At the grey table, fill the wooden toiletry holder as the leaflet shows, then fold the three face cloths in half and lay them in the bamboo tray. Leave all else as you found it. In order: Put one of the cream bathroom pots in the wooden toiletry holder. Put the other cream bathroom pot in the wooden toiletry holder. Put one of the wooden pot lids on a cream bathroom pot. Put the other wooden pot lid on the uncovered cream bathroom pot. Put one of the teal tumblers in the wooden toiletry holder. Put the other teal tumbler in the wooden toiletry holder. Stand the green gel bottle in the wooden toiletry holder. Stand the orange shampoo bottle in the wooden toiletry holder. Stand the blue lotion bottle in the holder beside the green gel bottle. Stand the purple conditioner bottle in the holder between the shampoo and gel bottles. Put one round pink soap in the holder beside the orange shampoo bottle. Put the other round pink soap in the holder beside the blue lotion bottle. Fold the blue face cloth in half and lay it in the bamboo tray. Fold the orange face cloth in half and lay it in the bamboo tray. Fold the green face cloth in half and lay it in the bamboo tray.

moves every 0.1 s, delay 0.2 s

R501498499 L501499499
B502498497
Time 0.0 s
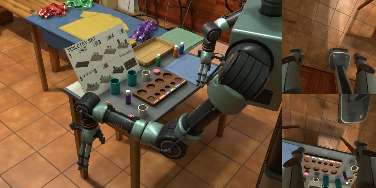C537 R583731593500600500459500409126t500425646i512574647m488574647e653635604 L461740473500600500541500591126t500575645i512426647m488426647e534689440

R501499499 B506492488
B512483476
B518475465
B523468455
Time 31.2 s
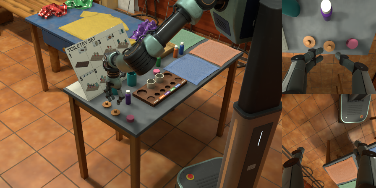C537 R687730668500600500408500462126t500425646i512574647m488574647e745636628 L474762581500600500574500433031t500525646i512477647m488477647e506665519

L500512500
L500509500
L500505499
hold
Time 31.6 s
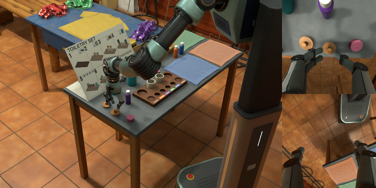C537 R687730668500600500408500462126t500425646i512574647m488574647e745636628 L474767581500600500574500433031t500525646i512477647m488477647e510670521

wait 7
L501500499
hold
hold
L501499500
hold
Lt500496500i500503500m500503500
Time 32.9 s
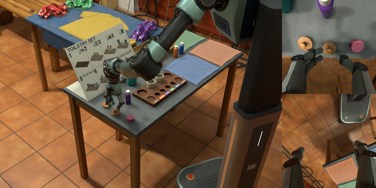C537 R687730668500600500408500462126t500425646i512574647m488574647e745636628 L474768581500600500574500433031t500525646i512477647m488477647e510671521

L501503499t500496499i500503499m500503499
L501507499t500497500i500503500m500503500
L501510499t500496499i500504499m500504499
L501511499t500501500i500499500m500499500
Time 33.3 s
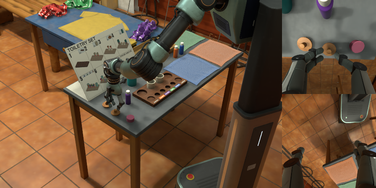C537 R687730668500600500408500462126t500425646i512574647m488574647e745636628 L474769581500600500574500433025t500522645i512479646m488479646e511672522

L502511499t500501500i500501500m500500501
L502508499t500501500i500499500m500499500
L501504498
L500501499
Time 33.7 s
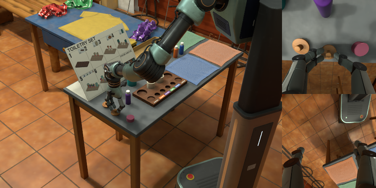C537 R687730668500600500408500462126t500425646i512574647m488574647e745636628 L475774580500600500574500433025t500521645i512480646m488479647e514676524

hold
hold
Lt500497500i500503500m500504500
Lt500496500i500504500
Lt500496500m500504500
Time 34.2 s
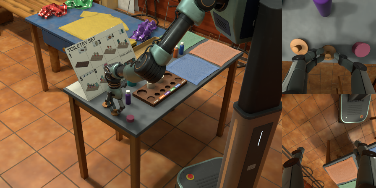C537 R687730668500600500408500462126t500425646i512574647m488574647e745636628 L474774580500600500574500433022t500520645i512481646m488481646e514676524

Lt500496500i500504500m500504500
Lt500496500i500504500m500504500
Lt500496500i500504500m500504500
Lt500496500i500504500m500504500
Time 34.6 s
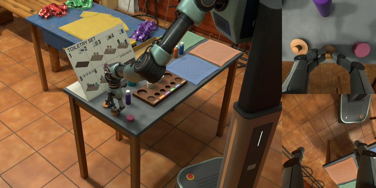C537 R687730668500600500408500462126t500425646i512574647m488574647e745636628 L475774580500600500574500433012t500515645i512485646m488486646e514676524

Lt500496500i500504500m500504500
Lt500501500i500504500m500500501
Li500504500m500499500
Lt500499500i500499500m500501500
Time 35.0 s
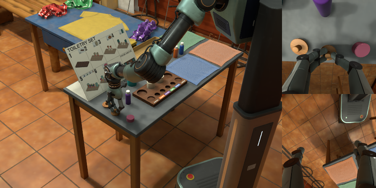C537 R687730668500600500408500462126t500425646i512574647m488574647e745636628 L475774580500600500574500433008t500513646i512489646m488487647e514676524

Lt500495498i500501499m500504498
Lt500493498i500503498m500506498
Lt500495498m500505498
Li500504499
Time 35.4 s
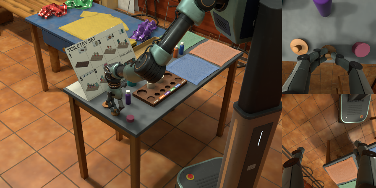C537 R687730668500600500408500462126t500425646i512574647m488574647e745636628 L474774580500600500574500433007t500512645i512490646m488488647e514676524

Lm500505498
Lt500495498
hold
hold
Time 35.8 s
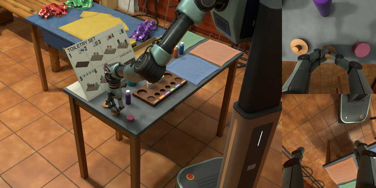C537 R687730668500600500408500462126t500425646i512574647m488574647e745636628 L474774580500600500574500433006t500512645i512491646m488488646e514676524

L500493499m500506498
L500486499
L500482499
L501480499t500494498
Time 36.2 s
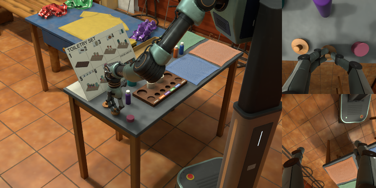C537 R687730668500600500408500462126t500425646i512574647m488574647e745636628 L474772580500600500574500433005t500512645i512491646m488488646e513674523

L500477499
L500475500
L501474501i500503499
L504473503
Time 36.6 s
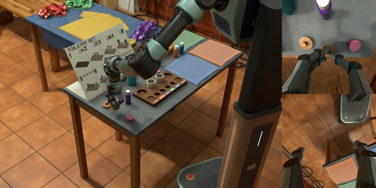C537 R687730668500600500408500462126t500425646i512574647m488574647e745636628 L474762580500600500574500433005t500512645i512491646m488488647e507665519

L509474508
L514477514m500507498
L518484519i500504498
L520490523t500493497
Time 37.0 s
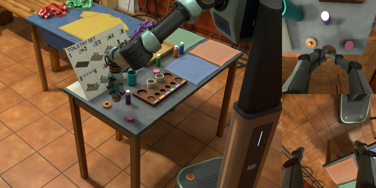C537 R687730668500600500408500462126t500425646i512574647m488574647e745636628 L479750585500600500574500433005t500512645i512491646m488488647e501656518

L523496525
L525498527
L525499528
L525499528
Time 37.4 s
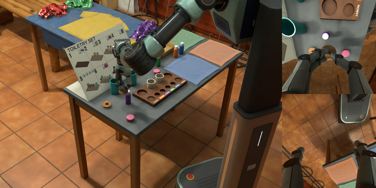C537 R687730668500600500408500462126t500425646i512574647m488574647e745636628 L489749597500600500574500433005t500512645i512491646m488488647e508668521

L526500528
L526500528
L525499528
L525499527
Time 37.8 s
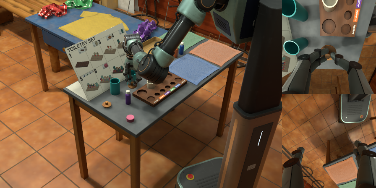C537 R687730668500600500408500462126t500425646i512574647m488574647e745636628 L499749608500600500574500433005t500512645i512491646m488488647e521684532

L526499528
L525500528
L524499526
L524499526
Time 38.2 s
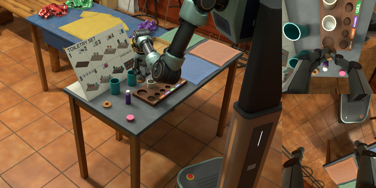C537 R687731668500600500408500462126t500425646i512574647m488574647e745636628 L509749620500600500574500433005t500512645i512491646m488488647e535694545

L523500525
L523500525
L521499524i500503500m500508497
L521499523
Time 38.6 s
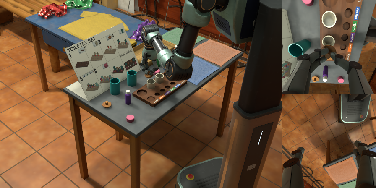C537 R687731668500600500408500462126t500425646i512574647m488574647e745636628 L520749632500600500574500433005t500512645i512491646m488488647e549698558

L521500522500500500500
L519501521
L516505518
L513509514
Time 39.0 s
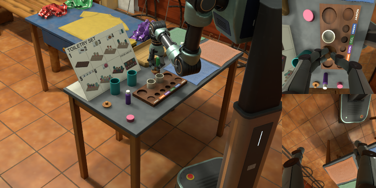C537 R687731668500600500408500462126t500425646i512574647m488574647e745636628 L529749642500600500574500433005t500512645i512491646m488489647e559698569

L508514509
L504517504
L501517500
L500514499
